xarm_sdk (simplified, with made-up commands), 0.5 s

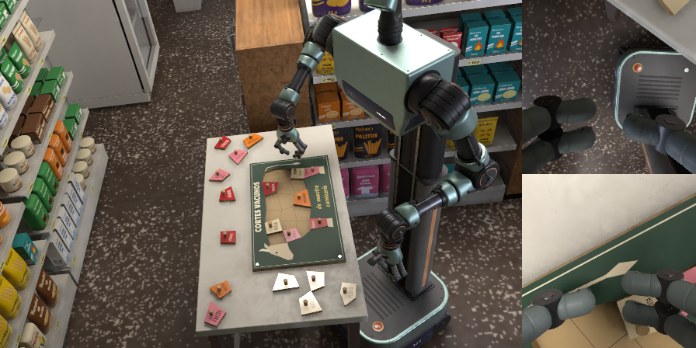R 171 -398 879, -6 3 -100, -57 82 6, 18, tips 0 -18 129, 12 17 131, -12 17 131. L 248 257 900, 0 0 -100, 0 -100 0, 18, tips 0 18 129, 12 -17 131, -12 -17 131. Base. Camera 965 987 2375, -30 -65 -70, -84 52 -12
right.set_servo_cartesian([170.7, -398.1, 879.1, 176.6, -1.5, -144.9])
right.set_gripper_position(120)
right.move_thumb(0.0, -18.2, 129.0)
right.move_index(11.5, 16.7, 130.9)
right.move_middle(-11.5, 16.6, 130.5)
left.set_servo_cartesian([248.2, 256.9, 899.7, -179.8, 0.0, -0.1])
left.set_gripper_position(120)
left.move_thumb(0.0, 18.1, 129.5)
left.move_index(11.5, -16.8, 130.5)
left.move_middle(-11.5, -16.8, 130.5)
base.move(0.0, 0.0, 0.0)

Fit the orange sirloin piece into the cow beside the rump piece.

right.set_servo_cartesian([204.2, -520.8, 879.3, 178.5, -1.3, -159.7])
right.set_gripper_position(121)
right.move_thumb(0.0, -18.4, 129.1)
right.move_index(11.5, 16.8, 130.9)
right.move_middle(-11.5, 16.5, 130.4)
left.set_servo_cartesian([248.1, 257.3, 899.7, -179.8, 0.0, -0.1])
left.set_gripper_position(123)
left.move_thumb(0.0, 18.0, 129.4)
left.move_index(11.5, -17.1, 130.7)
left.move_middle(-11.5, -17.1, 130.7)
